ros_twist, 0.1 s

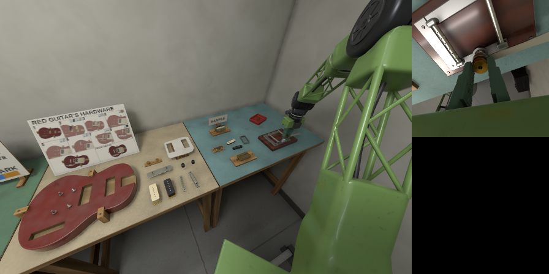R 826 44 72, 0 0 -100, 62 -78 0, 24. Base. Camera 17 230 635, 69 31 -65, 41 -91 0

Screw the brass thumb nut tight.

twist: {linear: {x: 0.000, y: 0.000, z: 0.000}, angular: {x: 0.00, y: 0.00, z: 0.03}}
gripper: {position: 0.000}
cmd_vel: {linear: {x: 0.000, y: 0.000}, angular: {z: 0.00}}
